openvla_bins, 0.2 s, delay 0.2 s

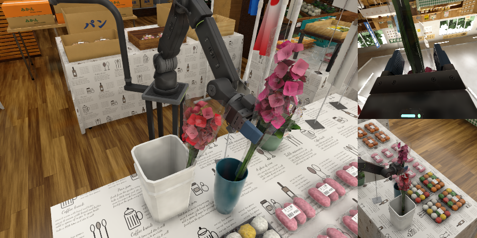R 221 30 563, 56 66 -50, 81 -31 50, 68. Camera 736, 0 -81 -59

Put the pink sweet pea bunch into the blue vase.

127 137 135 128 128 128 176
